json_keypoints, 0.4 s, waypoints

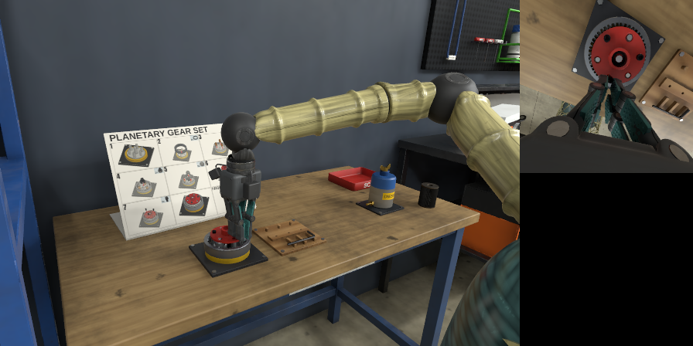R 690 -27 92, 0 0 -100, 10 -100 0, 8. Base. Camera 66 376 473, 77 -56 -31, -58 -81 3
{"arm": {"points": [689.6, -27.5, 212.2, 688.5, -13.3, 92.2, 691.3, -41.3, 92.2]}, "base": [0.0, 0.0, 0.000]}

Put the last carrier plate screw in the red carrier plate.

{"arm": {"points": [690.0, -25.6, 203.2, 689.2, -15.4, 83.3, 691.2, -35.3, 83.2]}, "base": [0.1, 0.0, 0.000]}
